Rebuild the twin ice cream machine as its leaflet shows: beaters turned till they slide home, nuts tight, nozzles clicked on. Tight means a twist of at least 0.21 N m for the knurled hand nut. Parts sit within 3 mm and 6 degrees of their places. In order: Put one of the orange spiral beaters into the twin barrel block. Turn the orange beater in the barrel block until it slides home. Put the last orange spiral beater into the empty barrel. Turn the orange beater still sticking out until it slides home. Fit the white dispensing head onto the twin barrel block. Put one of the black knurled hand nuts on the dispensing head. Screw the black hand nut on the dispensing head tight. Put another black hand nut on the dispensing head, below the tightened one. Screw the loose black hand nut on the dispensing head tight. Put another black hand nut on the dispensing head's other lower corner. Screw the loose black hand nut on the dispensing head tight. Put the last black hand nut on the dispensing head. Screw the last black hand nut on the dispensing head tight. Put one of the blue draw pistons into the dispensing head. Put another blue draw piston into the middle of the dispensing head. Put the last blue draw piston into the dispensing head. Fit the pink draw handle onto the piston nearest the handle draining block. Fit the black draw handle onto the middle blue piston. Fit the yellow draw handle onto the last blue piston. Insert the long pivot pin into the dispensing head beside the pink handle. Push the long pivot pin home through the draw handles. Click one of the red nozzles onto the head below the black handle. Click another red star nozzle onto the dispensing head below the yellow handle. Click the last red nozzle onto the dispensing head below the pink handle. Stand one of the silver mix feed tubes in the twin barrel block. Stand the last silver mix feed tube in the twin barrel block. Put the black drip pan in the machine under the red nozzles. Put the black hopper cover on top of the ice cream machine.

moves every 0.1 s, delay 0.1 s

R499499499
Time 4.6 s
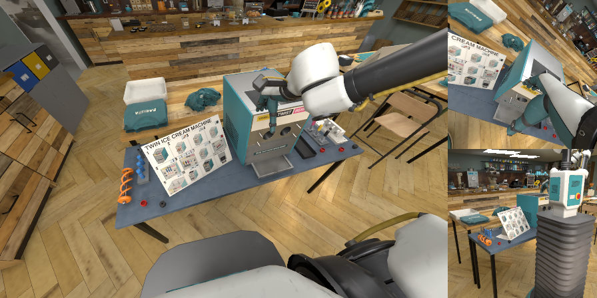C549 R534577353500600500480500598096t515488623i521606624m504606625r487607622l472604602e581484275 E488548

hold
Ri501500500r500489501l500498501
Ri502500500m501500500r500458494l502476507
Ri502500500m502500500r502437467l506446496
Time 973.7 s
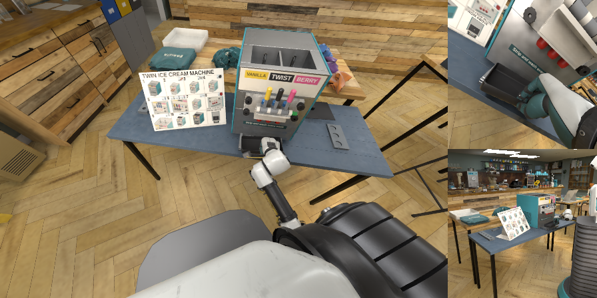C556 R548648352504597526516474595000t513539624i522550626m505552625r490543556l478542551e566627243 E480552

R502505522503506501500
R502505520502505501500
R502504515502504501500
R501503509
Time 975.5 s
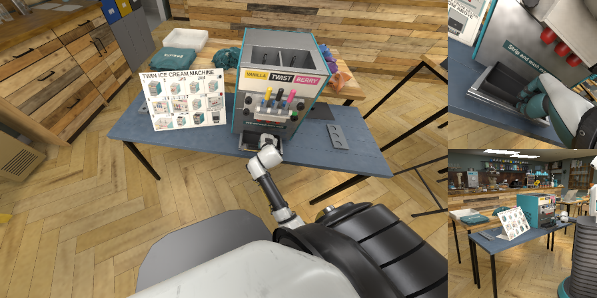C556 R549654363504595529525470592000t514539624i524550625m505552625r490543556l478542551e563628250 E480552

hold
R499499500
hold
hold
hold
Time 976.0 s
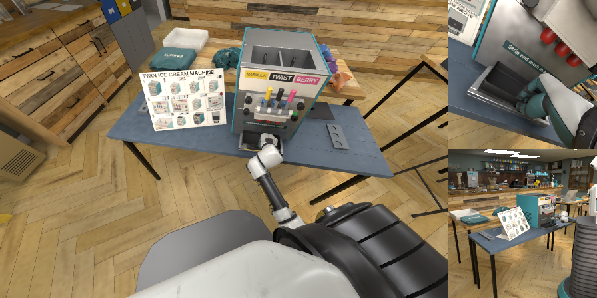C556 R549654362504596529525471592000t514539624i524550625m505552625r490543556l478542551e563628250 E480552

hold
hold
R500500500
R500501500
R501501500
R502502500
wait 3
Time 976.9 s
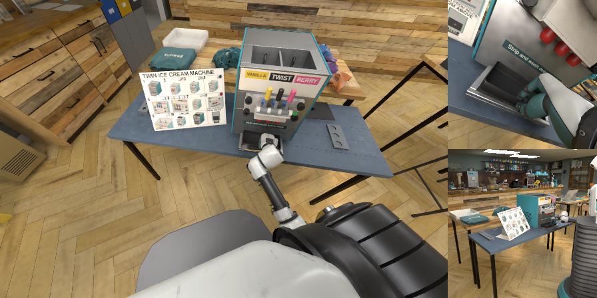C556 R550654363504596529525471592000t514539624i524550625m505552625r490543556l478542551e564628250 E480552

hold
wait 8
R501501499
R502501499500501499500
R502499499
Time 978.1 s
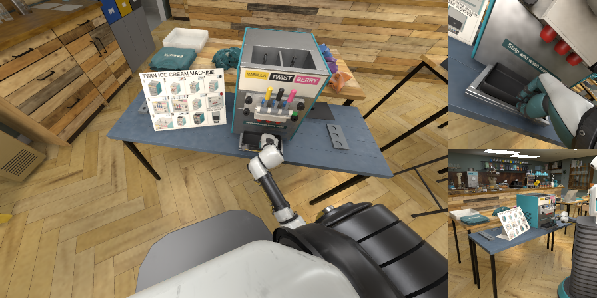C556 R550654362505596528526471592000t514539624i524550625m505552625r490543556l478542551e564628249 E480552

R500498499500501500500
R500499499
R500500499
R500501499
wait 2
R500502499
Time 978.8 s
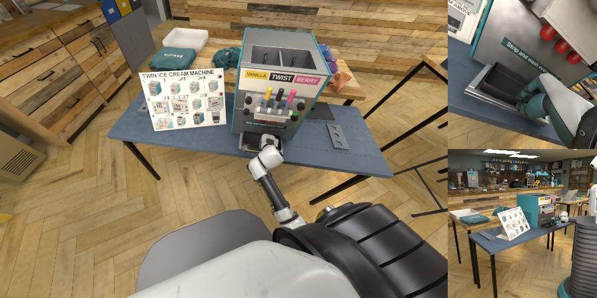C556 R551654362505596529526471592000t514539624i524550626m505552625r490543556l478542551e564628250 E480552

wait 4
Rt508528487
hold
hold
R499501499
R498500499
hold
R498500499
hold
R498499499
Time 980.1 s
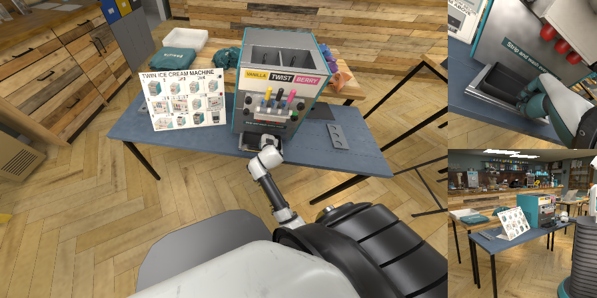C556 R550654362505596528526471592000t514539624i524550626m505553625r490543556l478542551e563628249 E480552

hold
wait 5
R499500500t504515495i498491497m500493496
Rt500499500i500499500m500499500
Rt500498500i500503500m500502500
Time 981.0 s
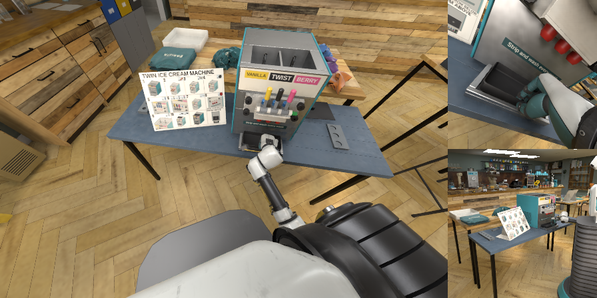C556 R550654362505596528526471592000t514539624i525551626m506553625r490543556l478542551e563628249 E480552

Rt500496500i500506501m499504500
R499499499t501489500i499512499m500510499r500499502l500499501
R499498499t501484501i500515499m500513500r500500504l501497503
R499493499t501483501i499510499m501508500r500499504l500499504
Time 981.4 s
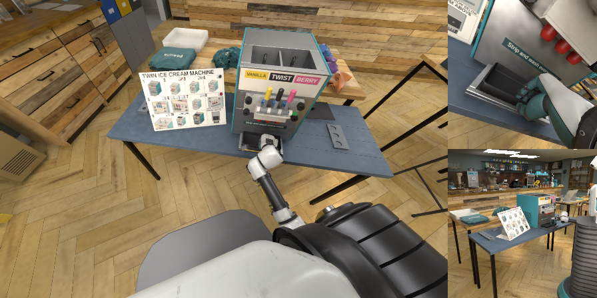C556 R550654362505596528526471592011t515534623i524559626m505561625r490542557l478541551e563628249 E480552

R499489498t501486501r500497504l500499503
R499482493t500498500r500498504l501499505
R497480485t500505500r500499505
R496481476t500507500l501500504
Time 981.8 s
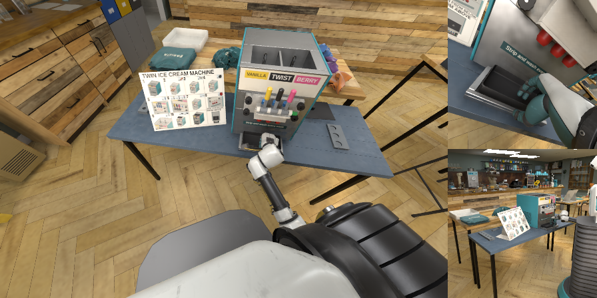C556 R550650360505596528526471592030t515522624i523567625m506566625r490540563l479539557e564628248 E480552

R494485469
R493490459r500500501
R491495452
R492497455
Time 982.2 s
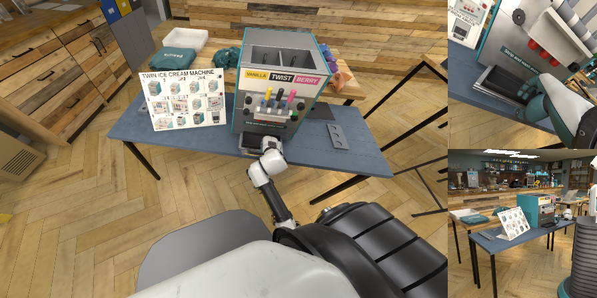C556 R548645346505596529526471592024t516527624i523567625m506566625r490540566l479539560e561627233 E480552

R493498466
R496499481
hold
hold
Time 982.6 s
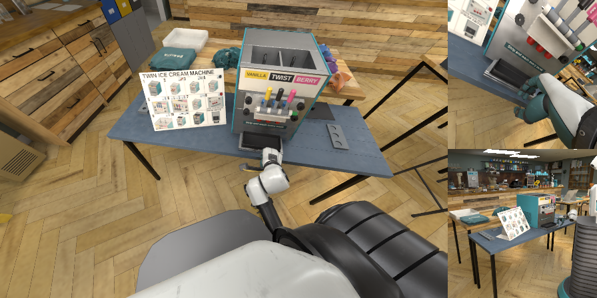C556 R546644335505596529526471592024t515527624i523567625m506566625r490540566l479539560e556626224 E480552

hold
hold
hold
hold
B499498501
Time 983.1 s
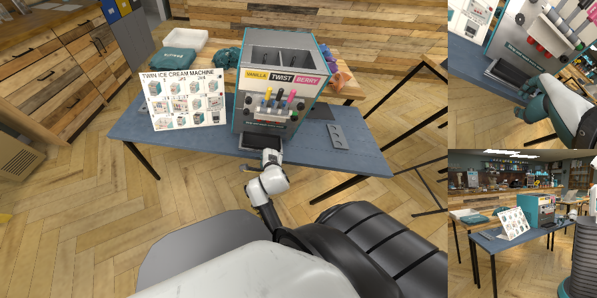C556 R546645335505596528526471592024t515527624i523567625m506566625r490540566l479539560e556626223 E480552

B498494502
B497489504
B495485505
B494480507
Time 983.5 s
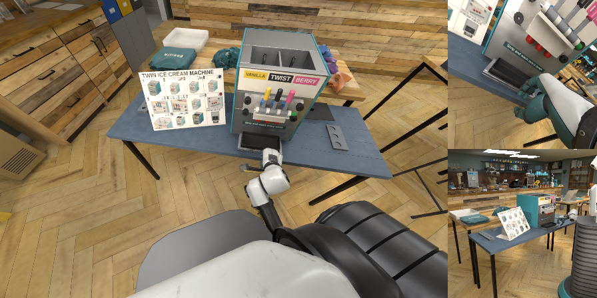C556 R546645335505596528526471592024t515527624i523567625m506566625r490540566l479539560e557626224 E480552

B493476508
B491473510
B490469511
B490465512
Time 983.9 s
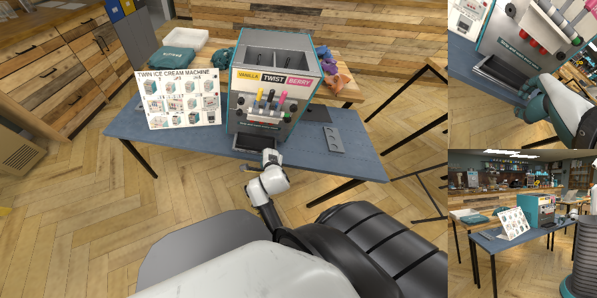C556 R546645335505596528526471592024t515527624i523567625m506566625r490540566l479539560e557626224 E480552

B489463513
B487460514
B487457515
B486455516
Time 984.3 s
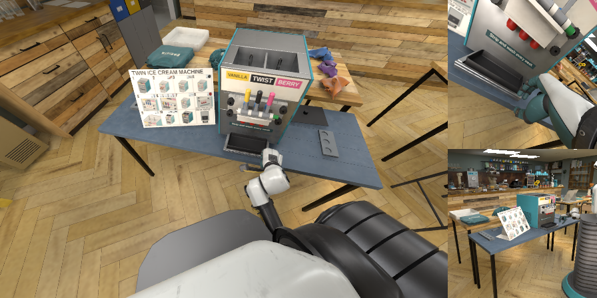C556 R546645335505596528526471592024t515527624i523567625m506566625r490540566l479539560e557626224 E480552

B486454516
B486452517
B486451517
B485452517
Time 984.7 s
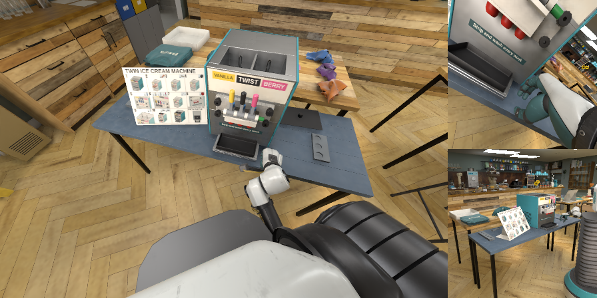C556 R546645335505596528526471592024t515527624i523567625m506566625r490540566l479539560e556626224 E480552

B485451517
B485451517
B486452517
B486454517
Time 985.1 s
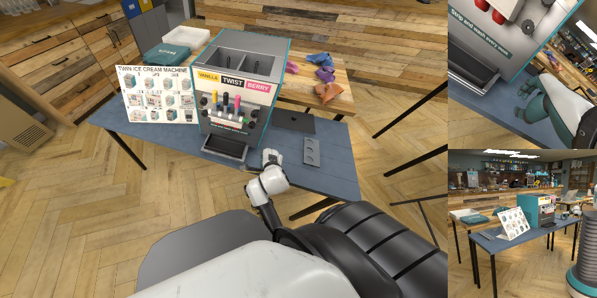C556 R546645335505596529526471592024t515527624i523567625m506566625r490540566l479539560e556626224 E480552

B487456516
B487459514
B488461513
B489464513
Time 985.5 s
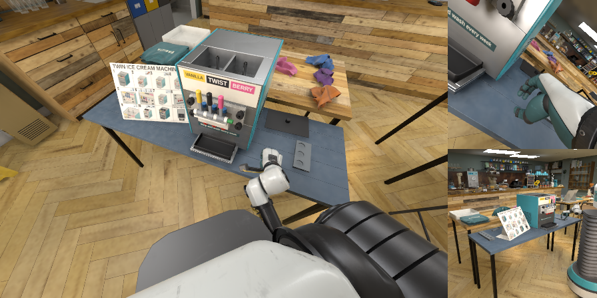C556 R546645335505596528526471592024t515527624i523567625m506566625r490540566l479539560e555626223 E480552

B490466512
B491470511
B492474509
B493477508
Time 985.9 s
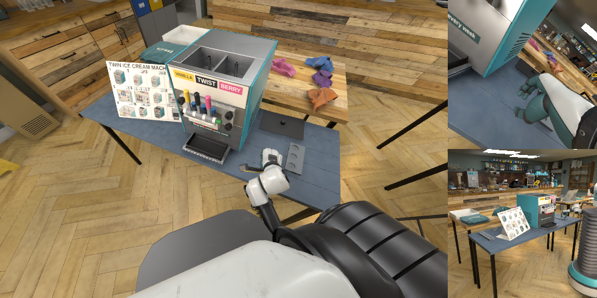C556 R545645335505596528526471592024t515527624i523567625m506566625r490540566l479539560e555626223 E480552

B494481507
B495486505
B497491503
B499495502
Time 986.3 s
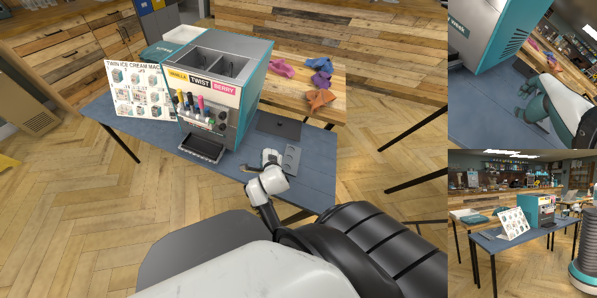C556 R545645335505596528526471592024t515527624i523567625m506566625r490540566l479539560e555626223 E480552

hold
hold
hold
hold
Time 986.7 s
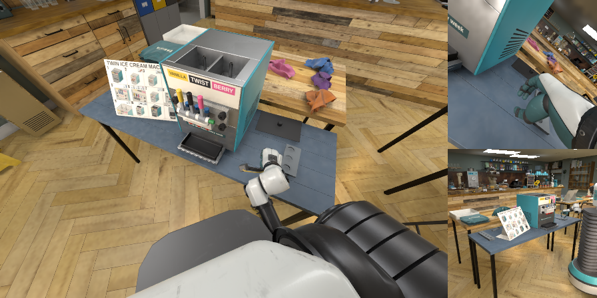C556 R546644335505596529526471592024t515527624i523567625m506566625r490540566l479539560e556626223 E480552

hold
R505498511499500500500t500490500i500509500m500510500
R511497523498500500500
R519496539496499501500
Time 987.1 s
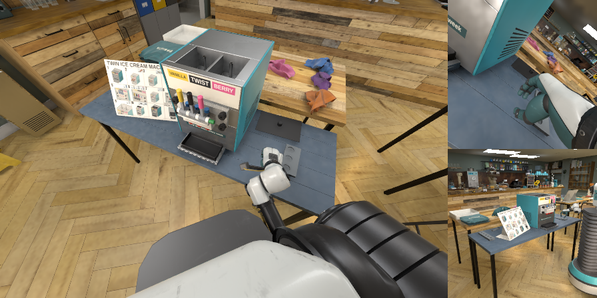C556 R548644339505596527526472592038t515520624i523573625m506574625r490540566l479539560e562626229 E480552

R524496548494499501500i500503500
R527495554494499500500
R528494555494499500500
R528494555494499501500
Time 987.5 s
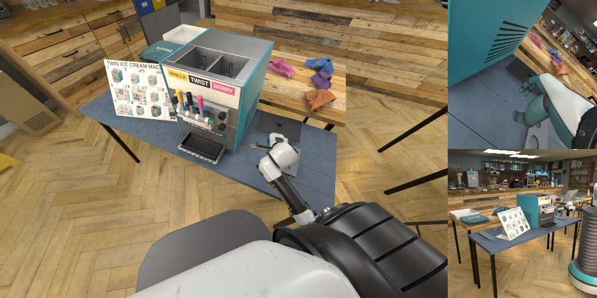C556 R558644359503598519525481595044t515517624i523576625m506576625r490540566l479539560e582620254 E480552

R528493554494499501500
R528494554495499501500
R528494554495499500500
R528495554495499500500
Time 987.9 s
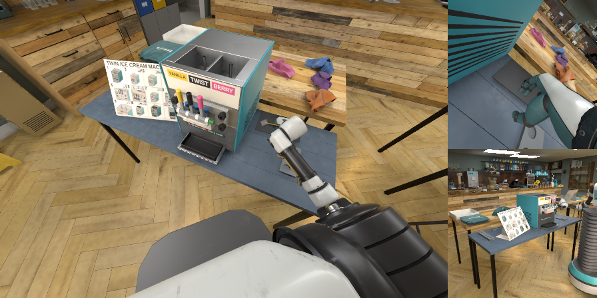C556 R570642380501599511524489596044t515517624i523576625m506576625r490540566l479539560e585613275 E480552

R527495554495499500500
R526495553495499500500
R525495550495499501500
R520496542496499500500
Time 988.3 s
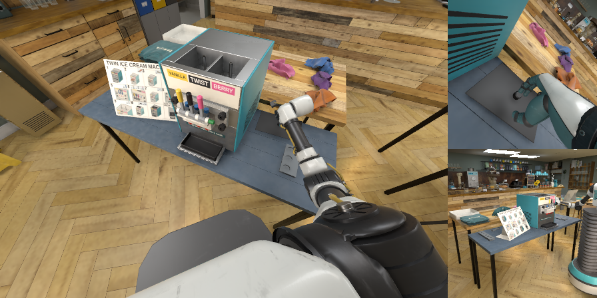C556 R581640401500600502523498597044t515517624i523576625m506576625r490540566l479539560e575606296 E480552

R515497532497499500500
R507498518
R502498507
hold
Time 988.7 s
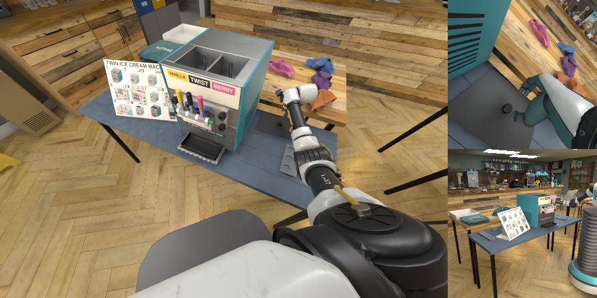C556 R586640410499600499522501597044t515517624i523576625m506576625r490540566l479539560e569599307 E480552

hold
hold
hold
hold
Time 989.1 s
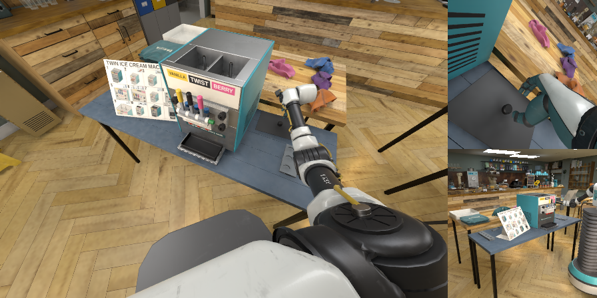C556 R586640410500600500522500597044t515517624i523576625m506576625r490540566l479539560e568599307 E480552

hold
hold
hold
R499497498
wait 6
R499503497
R499510496500499500500
R499519495500497500500
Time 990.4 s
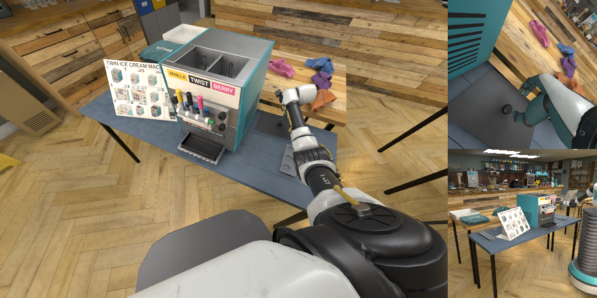C556 R586641410500600500522500597044t515517624i523576625m506576625r490540566l479539560e569600306 E480552

R499523495501497499500
R498524494501498499500
R498520495500498500500
R499516497
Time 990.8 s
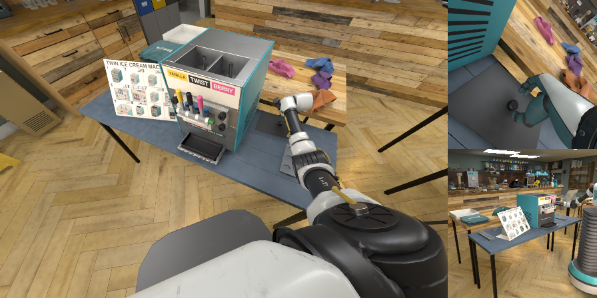C556 R585651408501600500519500598044t515517624i523576625m506576625r490540566l479539560e568602304 E480552

R500513498
R499510499
R499506499
R499502499
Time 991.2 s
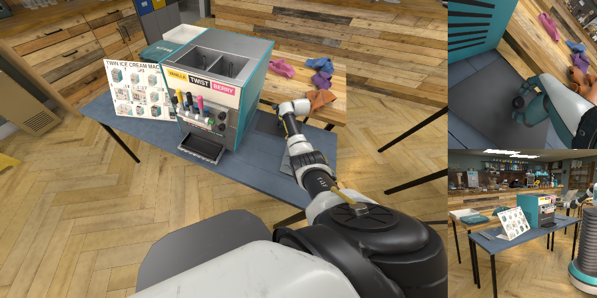C556 R585657408500600500518500598044t515517624i523576625m506576625r490540566l479539560e566603305 E480552

hold
hold
Rt500505500i500495500m500495500
hold
Rt500505500i500495500m500495500
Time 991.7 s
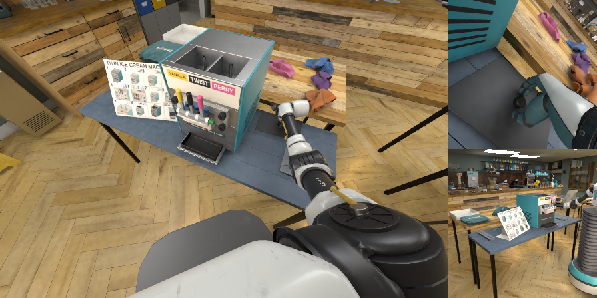C556 R585657408500600500518500598039t516520624i523574625m506574625r490540566l479539560e566603305 E480552

Rt499504500i500495500m500495500
Ri500495500m500495500
Rt500503500i500495500m500495500
Rt500503500i500495500m500495500
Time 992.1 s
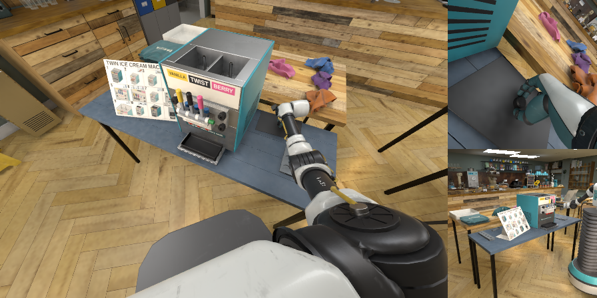C556 R585657408500600500518500598028t515524624i523567625m506567625r490540566l479539560e566603305 E480552

Rt500504500i500495500m500495500
Rt500504500i500495500m501500500
Rt500505499i500497499m500498499
Rt502517495i499493497m499492496r500500498l500500498
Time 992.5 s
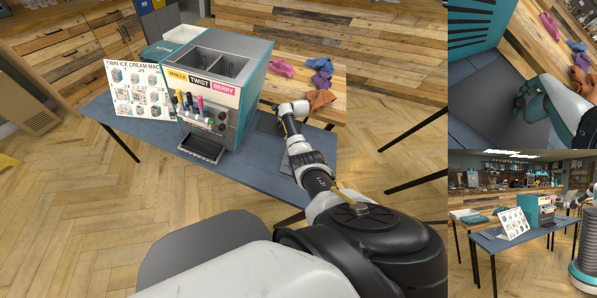C556 R585657408500600500518500598021t515527624i524563625m506564625r490540566l479539559e566603305 E480552

Rt503526491i498488495m499487494r500500497
Rt502520494i498490497m500490496l501500497
Rt502520494i498489497m500489496r500500497
Rr500500497l501501497
hold
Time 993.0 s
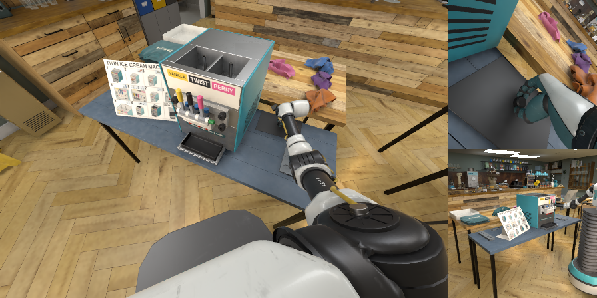C556 R585657408500600500518500598020t515528624i524563625m506564625r490540562l479540556e566603305 E480552

Rr500500497l500500498
Rl500500498
R499495498r500501497l500500498
R499490498
R500481499r500501498l500501498
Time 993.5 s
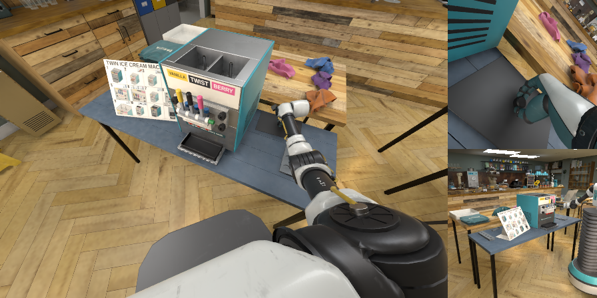C556 R585657408500600500518500598020t515528624i523563625m506564625r490541558l479540553e566603305 E480552

R500472499
R500462498t502522493m499489496r500501499
R500453497t502525491i498487496m499488495l500501499
R500445497t503528489i498486495m499486494r499501499
